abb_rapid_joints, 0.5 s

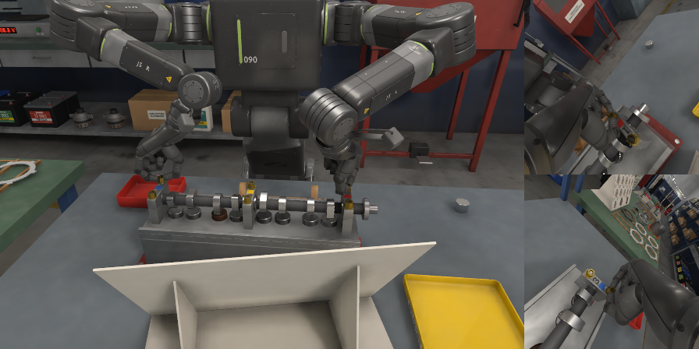R joints 102 28 -115 109 80 -102 160, 416 -190 163, 0 0 -100, 17 -99 0, 2, tips 18 34 106, 18 57 108, 6 44 69, -10 40 61, -21 40 55. L joints 96 29 -111 82 117 -105 -150, 413 201 163, 0 -1 -100, 94 -34 0, 2, tips 18 -34 106, 19 -58 108, 6 -44 69, -10 -40 61, -21 -40 55. Torso joints 343. Base. Camera 1079 128 582, -86 -13 -50, -13 99 -2
T_ROB_R: MoveAbsJ [101.6,28.0,-115.4,109.3,80.0,-102.5,159.8], vmax, fine, tool0;
T_ROB_R: g_MoveTo 1.7;
T_ROB_R: Set_thumb [17.5,33.8,106.1];
T_ROB_R: Set_index [18.3,57.4,108.2];
T_ROB_R: Set_middle [6.5,43.6,68.5];
T_ROB_R: Set_ring [-9.9,39.8,60.6];
T_ROB_R: Set_little [-20.8,39.7,54.6];
T_ROB_L: MoveAbsJ [96.2,29.0,-110.8,82.3,116.6,-104.7,-149.5], vmax, fine, tool0;
T_ROB_L: g_MoveTo 1.6;
T_ROB_L: Set_thumb [17.7,-34.2,105.9];
T_ROB_L: Set_index [19.5,-57.8,108.2];
T_ROB_L: Set_middle [6.1,-43.8,68.7];
T_ROB_L: Set_ring [-9.7,-39.9,61.3];
T_ROB_L: Set_little [-20.7,-40.0,55.3];
Set_torso [343.3];
Set_base [0.0,0.0,0.0];

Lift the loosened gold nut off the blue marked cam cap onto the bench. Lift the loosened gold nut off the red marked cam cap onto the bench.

T_ROB_R: MoveAbsJ [109.1,44.3,-125.0,128.3,48.9,-74.9,112.1], vmax, fine, tool0;
T_ROB_R: g_MoveTo 0.0;
T_ROB_R: Set_thumb [18.7,43.6,101.3];
T_ROB_R: Set_index [20.4,46.7,102.3];
T_ROB_R: Set_middle [6.5,43.6,64.6];
T_ROB_R: Set_ring [-9.9,40.9,56.8];
T_ROB_R: Set_little [-20.9,39.7,52.1];
T_ROB_L: MoveAbsJ [95.6,43.2,-109.0,84.5,132.0,-82.1,-105.1], vmax, fine, tool0;
T_ROB_L: g_MoveTo 0.0;
T_ROB_L: Set_thumb [18.8,-44.0,101.1];
T_ROB_L: Set_index [20.2,-46.7,102.2];
T_ROB_L: Set_middle [6.2,-43.9,63.0];
T_ROB_L: Set_ring [-9.6,-39.9,57.7];
T_ROB_L: Set_little [-20.7,-40.2,52.7];
Set_torso [340.9];
Set_base [0.1,0.0,0.0];
